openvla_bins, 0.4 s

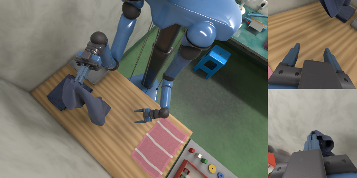R -219 -34 521, -25 88 -40, -96 -27 3, 3. L 19 217 1013, -86 21 46, -4 -93 36, 73. Base. Camera 1178, 8 -36 -93

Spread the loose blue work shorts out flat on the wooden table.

128 128 128 128 128 128 0 128 128 128 128 128 128 199 128 128 128
